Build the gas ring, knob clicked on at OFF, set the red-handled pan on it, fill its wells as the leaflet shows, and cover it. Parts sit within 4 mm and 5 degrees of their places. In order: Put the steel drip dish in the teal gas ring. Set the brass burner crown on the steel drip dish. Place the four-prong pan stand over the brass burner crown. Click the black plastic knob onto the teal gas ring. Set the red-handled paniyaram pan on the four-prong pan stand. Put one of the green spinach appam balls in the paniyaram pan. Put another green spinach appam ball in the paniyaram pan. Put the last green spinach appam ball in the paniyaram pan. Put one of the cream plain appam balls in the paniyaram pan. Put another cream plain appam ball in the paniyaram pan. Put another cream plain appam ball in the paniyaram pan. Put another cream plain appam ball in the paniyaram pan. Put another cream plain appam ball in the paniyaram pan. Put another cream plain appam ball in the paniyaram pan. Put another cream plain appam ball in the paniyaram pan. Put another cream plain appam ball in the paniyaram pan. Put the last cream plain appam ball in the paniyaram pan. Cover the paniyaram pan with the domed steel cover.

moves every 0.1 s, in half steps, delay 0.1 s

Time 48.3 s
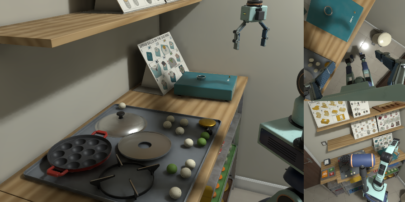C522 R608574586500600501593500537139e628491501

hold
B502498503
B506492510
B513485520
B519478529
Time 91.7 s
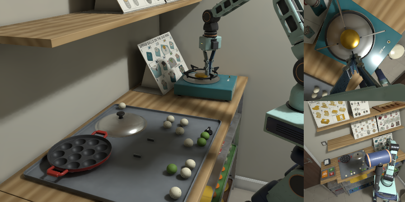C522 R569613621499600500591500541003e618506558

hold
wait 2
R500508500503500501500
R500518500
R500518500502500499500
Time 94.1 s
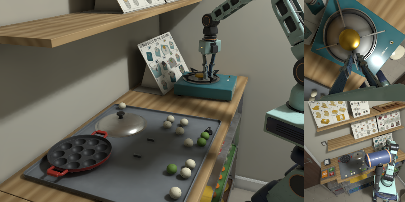C522 R569616622500600501591500541019e618506558

R497458483500504500500
R492466465500508500500
R488476435500512500500
R484486409500516500500
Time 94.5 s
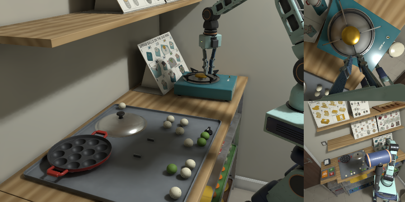C522 R568609614500600502594500535019e619501551

R481494394500520500500
R479500391497524499500
R480504392497526499500
R481508394498528501500
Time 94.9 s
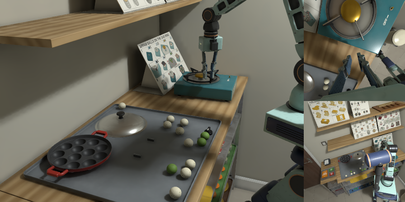C522 R564608590500600501598500519025e621495537

R483510393498528501500
R481512394497530499500
R480518392497530499500
R481522394498530501500
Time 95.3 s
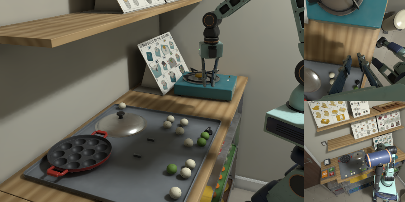C522 R560611567500600501600500497025e623492528

R484528395500530500500
R483532397500528500500
R482534398498526501500
R483534397498524501500
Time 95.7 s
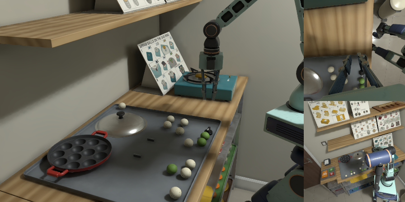C522 R557618544499600501597501476025e622491522

R483534397498522501500
R483532405498520501500
R486528417498514501500
R488522432498508501500
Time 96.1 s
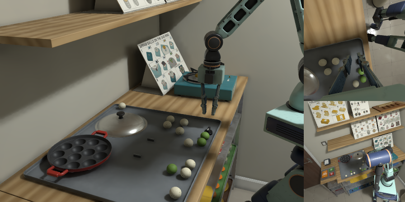C522 R553625523499600501593501462025e617492518

R492516453498504501500
R494512468
R495508480
R496506486
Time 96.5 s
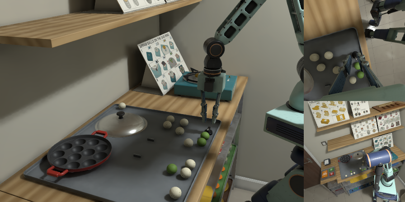C522 R552628515499600500592501461025e614493517

R499504491
R500504493
hold
hold
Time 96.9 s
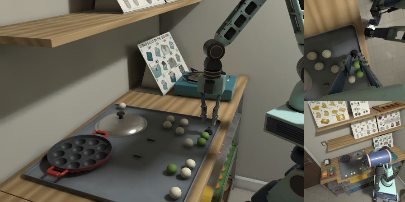C522 R552628513499600500592501461025e613494517

hold
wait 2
R500516500499502498500
R499530503
R498530501
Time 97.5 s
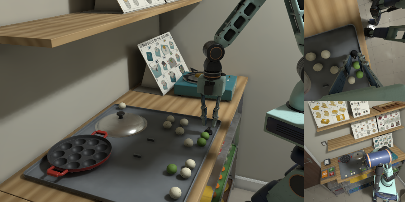C522 R552632513500600500592500460025e610495517

R500522500
R500514500
R501510502
R501506502
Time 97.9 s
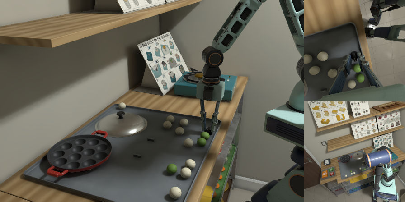C522 R552635513500600500592500460025e607496518

hold
R500500500
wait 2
R500500500500500500476
hold
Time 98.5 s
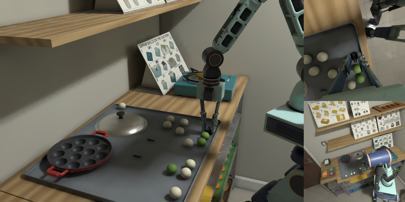C522 R552636513500600500592500460023e607496518

hold
hold
hold
hold
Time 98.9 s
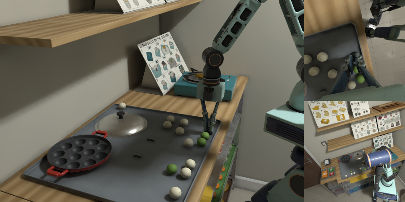C522 R552636513500600500592500460009e607496518

R500490500
R500476500
R500468500
R500468500
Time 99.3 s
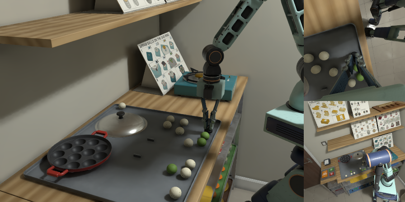C522 R552631513499600500592500460009e610495517

R500478500
hold
hold
R499500498
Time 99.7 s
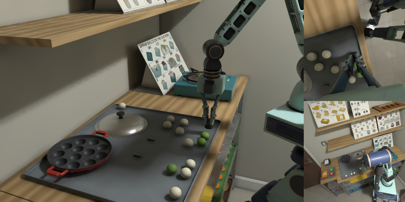C522 R552629513500600500592500460009e612494517

hold
R505496511
R515492535
R526486561
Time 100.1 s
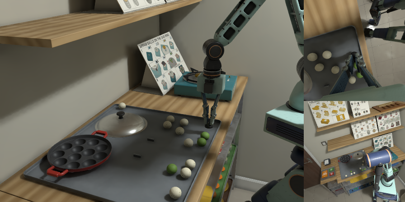C522 R553628517500600500592500460009e614493517

R535484582
R540482595
R542482599
R542482599502498499500
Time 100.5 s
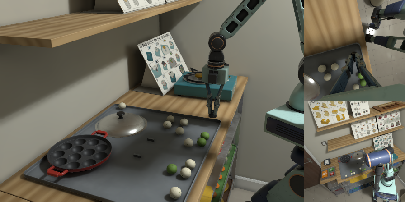C522 R561624536499600499592500460009e622491521

R542482599
R540480598
R541480600
R540480598502498499500
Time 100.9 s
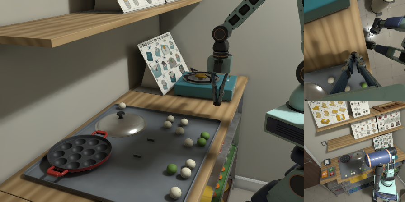C522 R570620558499600500592500461009e626491524

R542480599
R541480597
R541480597
R541482600500498500500
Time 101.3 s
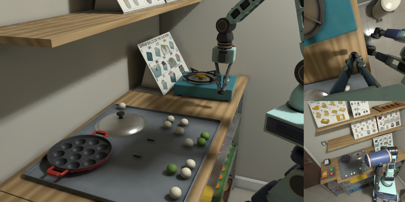C522 R579615580500600500592500462009e627491529

R541484600
R541486600
R541490600
R541494600502498499500e500518554
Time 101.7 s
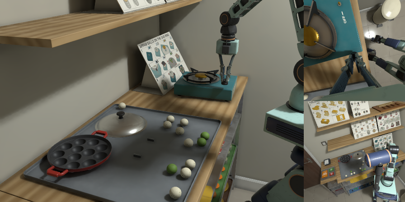C522 R587612602500600499593500463009e626494539

R541498600
R541500600
R538504599
R536506588
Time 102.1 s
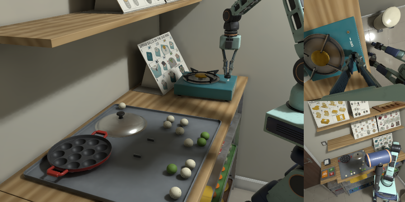C522 R596612624500600499593500463009e626500552

R531506573
R522504555504498500500
R514504538
R509504525
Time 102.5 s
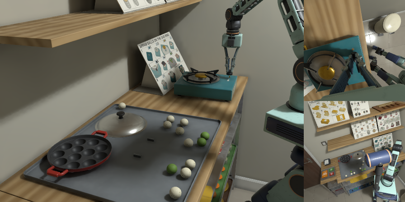C522 R601613637500600500593500464009e626505560

R505502516
R505502511
R503504508
hold
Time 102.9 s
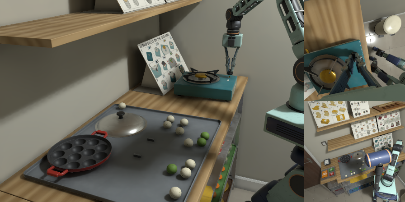C522 R602614639500600501593500464009e626507562

R499500503
hold
R500500500
hold
hold
